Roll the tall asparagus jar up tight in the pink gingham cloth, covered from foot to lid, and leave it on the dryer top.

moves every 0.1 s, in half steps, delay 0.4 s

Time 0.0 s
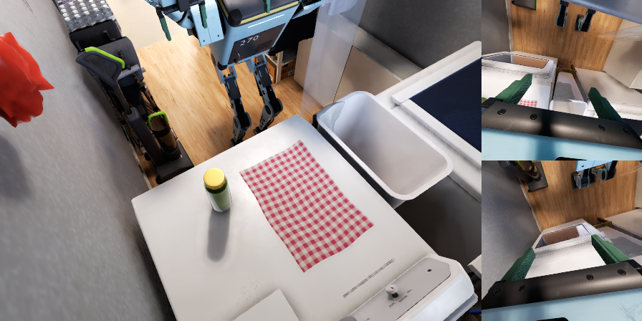C559 R453625443501600500589499546110e400596493 L531620468499600499589501546110e584599512

hold
B503498500
B510494501
B521488502
B531482502
B540477502
B547473503
B553470504
B556469504
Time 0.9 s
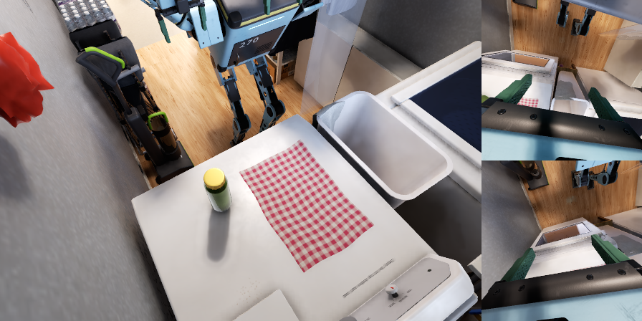C559 R453624437501600499589499546110e400596488 L530620462499600499589501546110e584599507

B557468504
B555468504
B552470504
B547473503
B541477503
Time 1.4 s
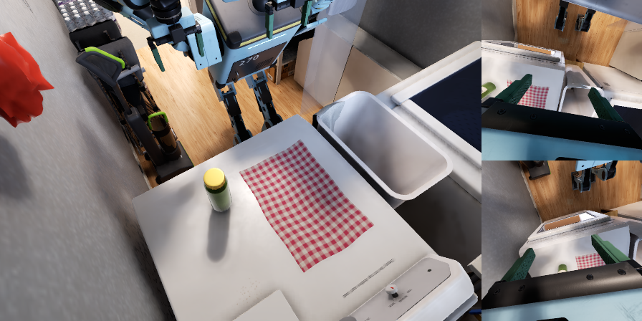C559 R453625400501600500588499547110e400596449 L531620426499600499588501547110e583599471

B533482502
B523487502
B513492501
hold
hold
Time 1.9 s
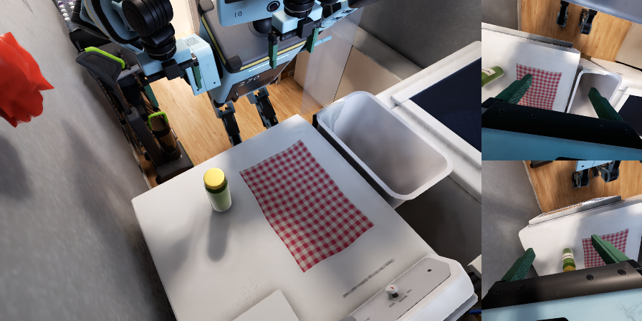C559 R454625373501600500587499549110e400596424 L531620400499600500588501548110e583599448

hold
hold
hold
hold
hold
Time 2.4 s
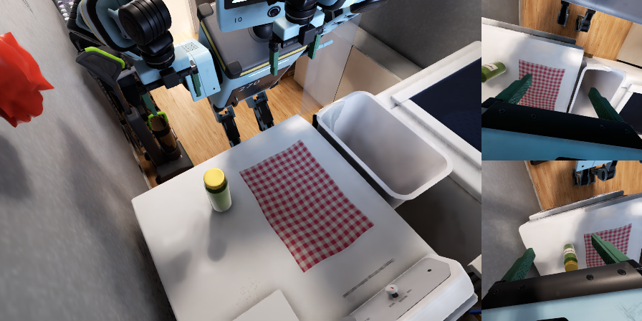C559 R454624369501600500587499549110e400595416 L531620396499600499588501548110e583599441

hold
L502508498500492500500
L507518495502484502493
L509526493501476504500
L511534491501470504495
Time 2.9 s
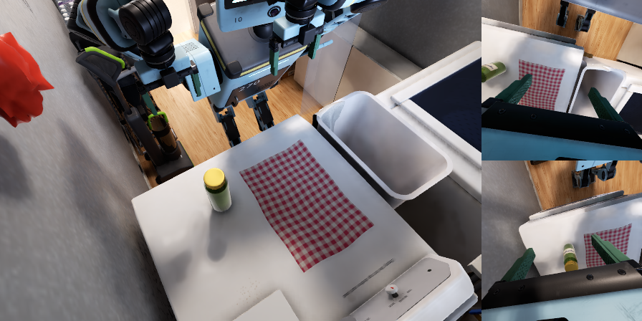C559 R454624369501600500587499549110e400595416 L531620395499600499588501548110e583599441

L513536492501466504500
L514538490501464504495
L514538490501466506500
L514540490501466506494
L514538490501464504500e523506507
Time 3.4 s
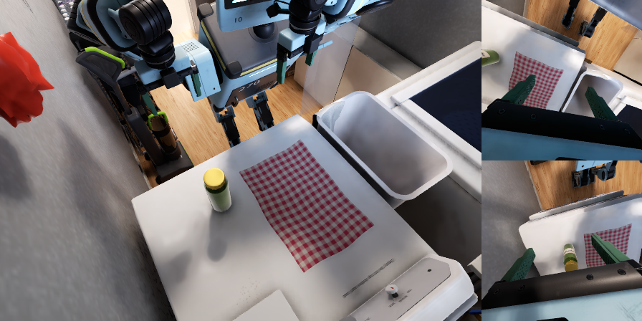C559 R454625368501600500587499549110e400596416 L533626394497600500576502565098e587601441

L514538490501464504495
L514538490501464506500e526516500
L514538490501464506495e529526492
L514538488501464504500e525526493
L514538488501466504495e525524495
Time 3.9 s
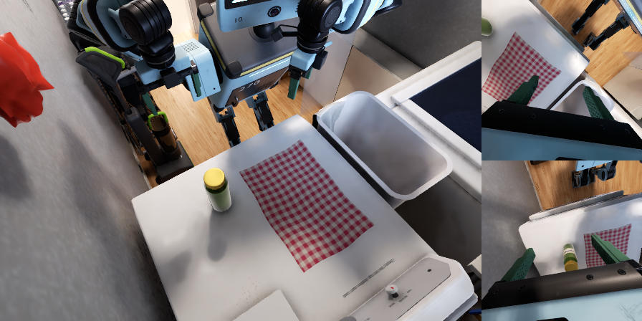C559 R454624368501600500587499549110e400596416 L537637391492600500550504586082e594603441

L512538489501466504500e524520499
L514538490501464504495
L514538490501464504500
L514538490501464506494
L514538490501466506500
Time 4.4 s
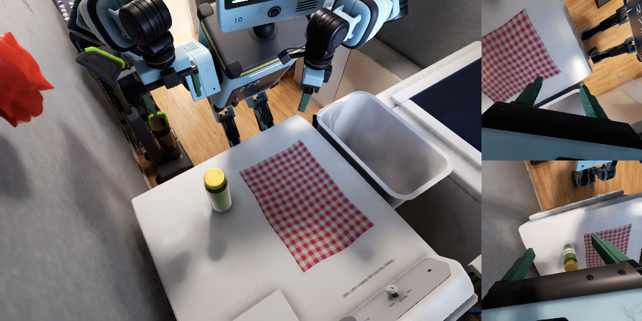C559 R454624368501600500587499549110e400596416 L540647388487599498519504598072e601609441

L514538488501466504495
L514538488501464504500
L514538490501464504496
L514536490501468504500
L514532490499470504500e509502507
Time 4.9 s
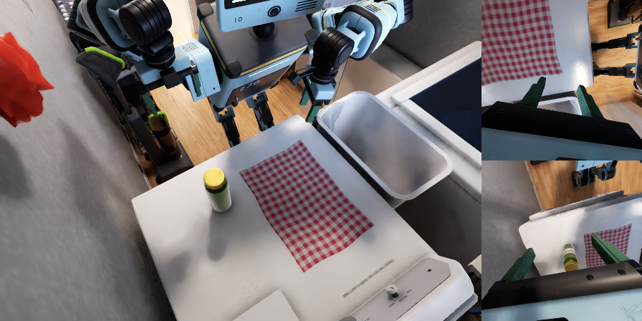C559 R454625368501600500587499549110e400595416 L544658385484599495485503599056e606613441

L509524493499476504500
L505514497500486502500
L502508498502494500500
L500504498500498500497
L500500500500500500497
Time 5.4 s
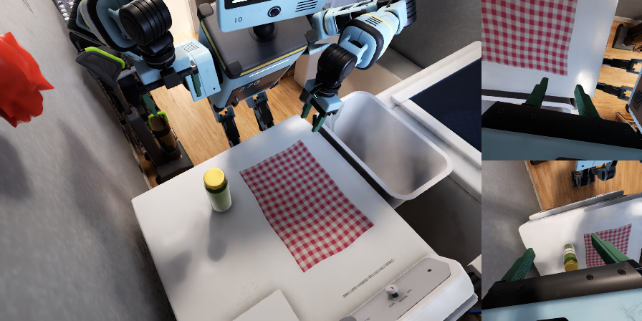C559 R454625368501600500587499549110e400596416 L548667382482598490455501589052e610615443

L500500500500500500500
L500498500
hold
hold
hold
R498500500500502498500
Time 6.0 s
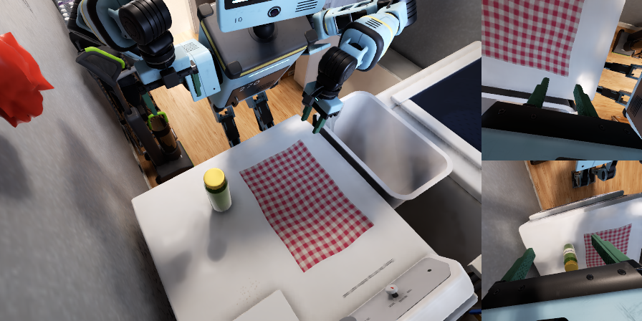C559 R454625368501600500587499549110e400596416 L548669382482598490451500587049e610615443

R494502497499506496500
R491504495499512494500
R489508492499516492500e488506513
R487508490498522488500e483510518
R483510490498526486500e477516517
R478512487498530482500e473520519
R476514483499532480500e471524520
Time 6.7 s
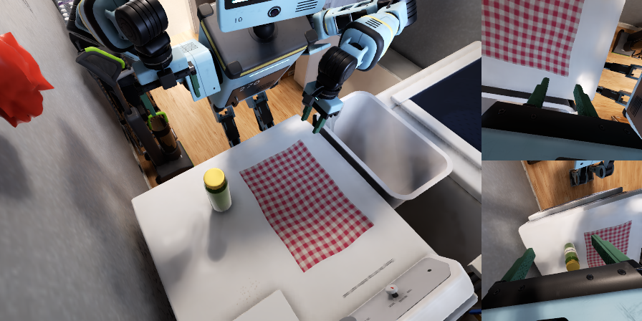C559 R453625368505600499590496543110e398597417 L548669382482598490451500587049e610615443

R476516483499536478500e469528522
R476520481502538474500e467532522
R474522480502540472500e465536521
R475524478504544470500e465542521
R477526477507546467500e465546519
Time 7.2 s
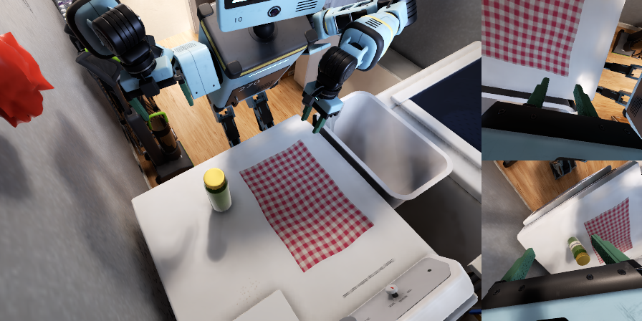C559 R448628364518598496596483521110e392601421 L548669382482598490451500587049e610615443

R479528475509544465500 L500500500
R481530473511544463500
R484534472515544462500e468556512
R488536470518544460500e469562506
R494536469520542460500e473560504
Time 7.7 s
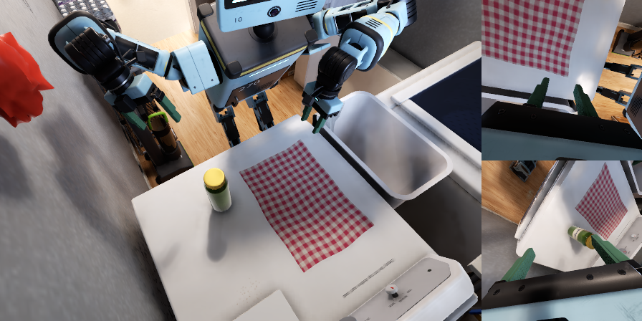C559 R442634359541590488589457483110e383612427 L548669382482598490451500587049e610615443

R500534472522538459500e475560503
R506534471522536459500e478560499
R510534469524534459500e480562497
R514534472528532459500e485558492
R518532472530528460500e489552488
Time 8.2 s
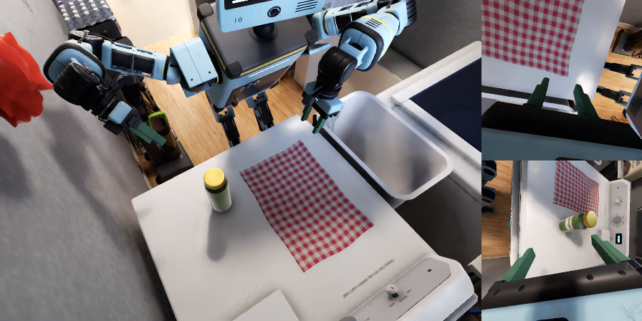C559 R439643351565573479553437444110e375627430 L548669382482598490451500587049e610615443

R524528473527524463500e492550487
R528528476527522463500e494550485
R527524478529520466500e497546481
R529522480528518470500e499542480
R531520480526514471500e498538484
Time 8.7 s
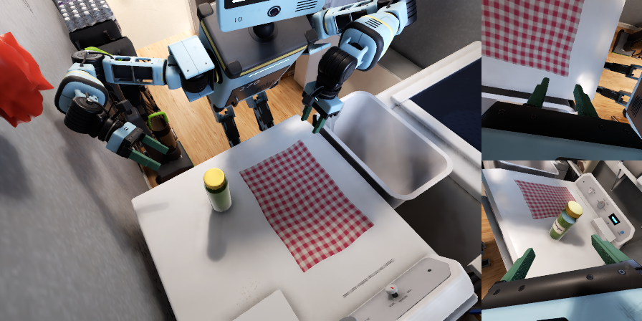C559 R443652343582551472508443418110e370643428 L548669382482598490451500587049e610615443

R531518482524512473500e500530484
R528514486523510477500e500528486
R528512488521510479500e502528484
R526510489519508482500e502524486
R521510491516506486500e502518488
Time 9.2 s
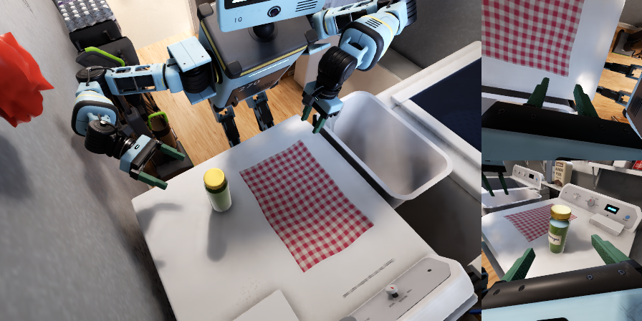C559 R451658337589532469479469407110e369655423 L548669382482598490451500587049e610615443

R517504492514504488500e502512488
R515504496512502489500e501510490
R510504497507502493500e501506492
R506502499505502497500e500502498
Re498500500
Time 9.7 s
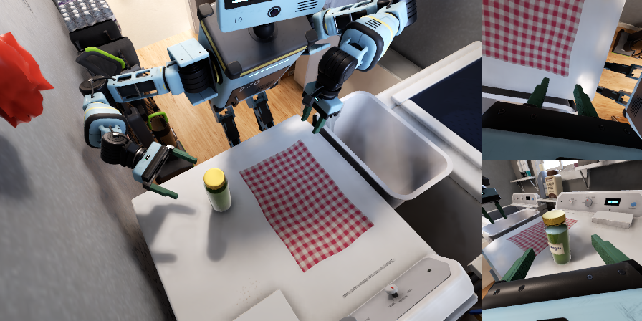C559 R458661334592522467468492406110e370661419 L548669382482598490451500587049e610615443

hold
R500502500
hold
hold
R512510498501500504500
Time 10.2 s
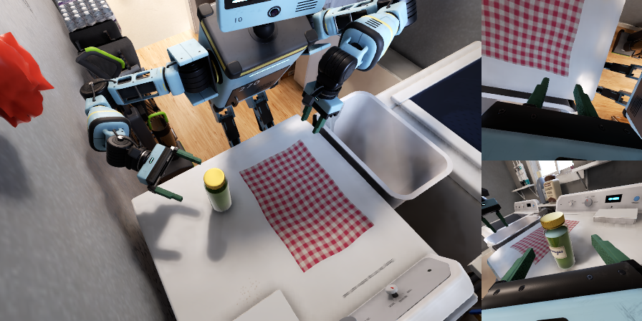C559 R461662333592519467466500406110e370663417 L548669382482598490451500587049e610615443

R529526496505500511500
R547540492506500517500
R560550490507500519493
R564548489506500517500
R561538484505500511480
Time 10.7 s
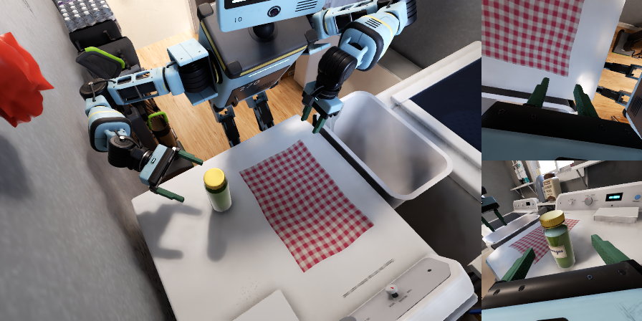C559 R464665333592523467466500406110e370661415 L548669382482598490451500587049e610615443

R551526485
R536518487500500502500
R519510491
hold
R502500500
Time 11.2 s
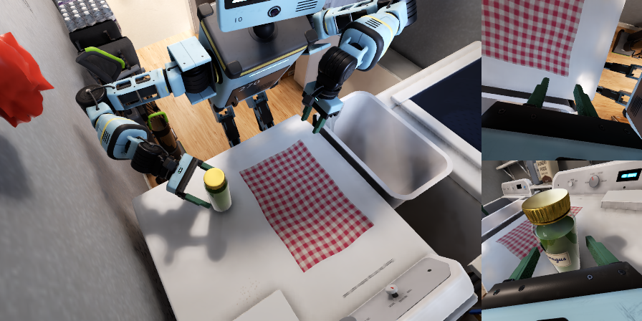C559 R479675330588535469467500406090e374657404 L548669382482598490451500587049e610615443

R500500502500500500460
R500500500500500500460
R500500500502500500460
R500500500500500500460
R500500500500500500490
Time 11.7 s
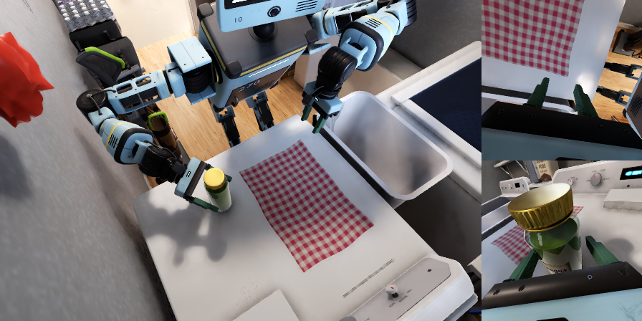C559 R482677329588535469466500406089e376657399 L548669382482598490451500587049e610615443

R500500500500500500490
R500500500500500500490
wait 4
R500476500501498504500
R504454501501496510500
R516446498497492520500
R530454500496490528500
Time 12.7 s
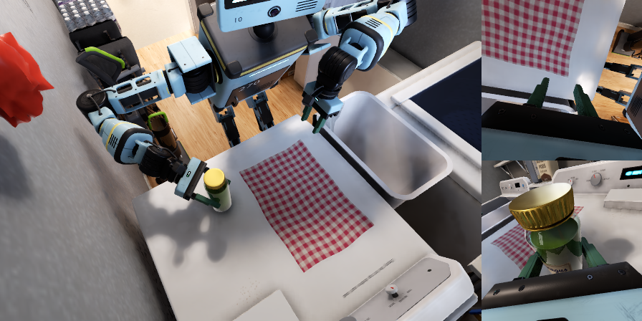C559 R482677329588535469466500406067e376657399 L548669382482598490451500587049e610615443

R538470499496488530500
R543486498496488532500
R545498498496486532500
R545500498496486532500e558488433 Le500500500
R545502498498488532500e561482436
